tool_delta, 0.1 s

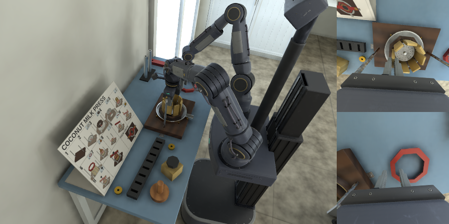R 159 957 1172, 0 100 0, 56 0 83, 34. L 66 855 900, -1 100 0, 33 0 95, 7. Base. Camera 1005, 5 72 70, 100 -7 0

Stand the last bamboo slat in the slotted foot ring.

R500500500500500500501 L500500506500500500493 B500500500
